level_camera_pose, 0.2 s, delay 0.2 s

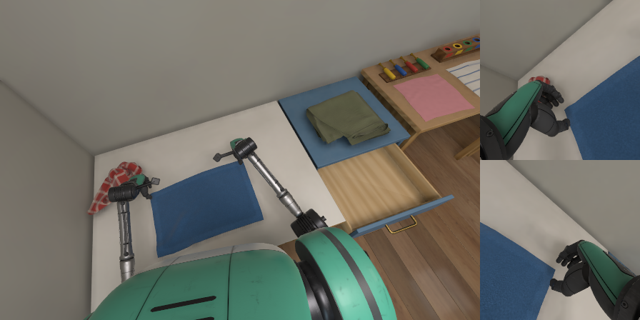R -83 847 519, 2 100 -4, -31 5 95, 36, tips 15 21 125, 21 72 125, 4 73 125, -13 73 122, -27 75 109. L -456 843 373, 1 100 -6, 36 -6 -93, 36, tips 15 -21 125, 21 -72 125, 4 -72 126, -13 -73 122, -27 -75 109. Base. Camera 1714, -8 86 51, 100 9 0
R479712380502600496469505595036t500500500i500500500m500500500r500500500l500500500 L386711343501600494536494407036t500500500i500500500m500500500r500500500l500500500 B500500500

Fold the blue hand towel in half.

R479718379501600496469504595036t500500499 L386718343501600495536495407036
